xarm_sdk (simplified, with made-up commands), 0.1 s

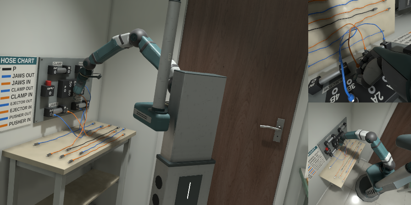R 653 333 240, 79 -12 -60, -46 53 -71, 0, tips 17 34 106, 18 57 108, 6 37 72. Base. Camera -1212 879 602, 85 -50 -18, -48 -86 15
arm.set_servo_cartesian([652.8, 332.9, 239.8, -130.3, 21.3, -115.7])
arm.set_gripper_position(0)
arm.move_thumb(17.3, 34.3, 106.0)
arm.move_index(18.4, 57.0, 108.4)
arm.move_middle(5.9, 37.1, 71.8)
base.move(0.0, 0.0, 0.0)

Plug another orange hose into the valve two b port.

arm.set_servo_cartesian([651.1, 330.3, 238.0, -130.3, 21.2, -115.8])
arm.move_thumb(18.7, 48.4, 98.4)
arm.move_index(21.5, 42.9, 99.1)
arm.move_middle(5.8, 37.2, 72.0)
